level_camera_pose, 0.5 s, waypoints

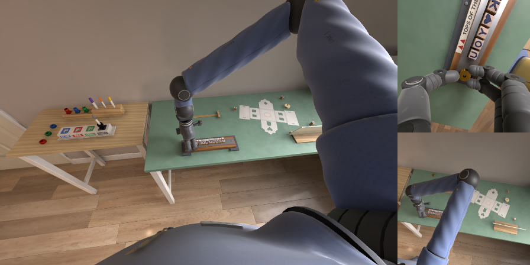R -60 672 449, 0 100 -1, 40 -1 -92, 15, tips 0 -20 159, 15 18 160, -15 16 160. Base. Camera 1503, 0 78 62, 100 0 0
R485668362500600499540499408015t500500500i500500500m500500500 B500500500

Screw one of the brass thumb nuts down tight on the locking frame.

R485668362500600500446500416000t500511493i500491495m500491495
